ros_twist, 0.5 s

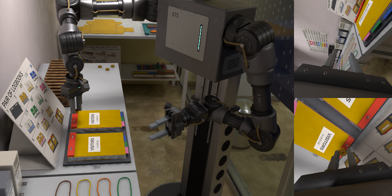R 497 -229 944, 0 0 -100, 96 28 0, 24. L 366 113 969, 99 -6 -10, -10 1 -100, 40. Base. Camera 1024 861 1616, -57 -68 -46, -78 62 5

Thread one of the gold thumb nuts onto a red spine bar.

right_twist: {linear: {x: 0.140, y: 0.189, z: -0.005}, angular: {x: -0.01, y: 0.00, z: 0.55}}
right_gripper: {position: 0.012}
left_twist: {linear: {x: 0.000, y: 0.000, z: 0.000}, angular: {x: 0.00, y: 0.00, z: 0.00}}
left_gripper: {position: 0.040}
cmd_vel: {linear: {x: 0.000, y: 0.000}, angular: {z: 0.000}}
